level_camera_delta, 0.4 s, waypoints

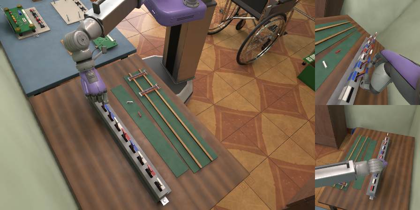R -169 681 499, 1 100 -5, 52 -4 -86, 3, tips 18 31 104, 18 65 105, 7 32 70, -8 29 64, -17 30 57. Base. Camera 1593, 6 81 58, 100 -7 0

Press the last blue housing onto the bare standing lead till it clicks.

R500500500502500498498t500507497i501493497m500500500r500500499l501500500 B500500500
